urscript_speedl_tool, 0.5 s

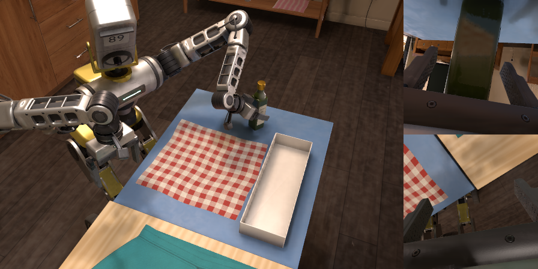R -221 724 648, 0 100 0, -71 0 -71, 110. L 215 887 1095, 69 58 44, -54 0 84, 85. Base. Camera 1726, 0 68 74, 100 0 0

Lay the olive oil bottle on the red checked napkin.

speedl(in_tool([0.000, 0.000, 0.000, 0.00, 0.00, 0.00]), a=5) # right
rq_move(0) # right
speedl(in_tool([0.000, 0.001, 0.002, 0.00, 0.00, 0.00]), a=5) # left
rq_move(138) # left
set_base([0.000, 0.000, 0.000])
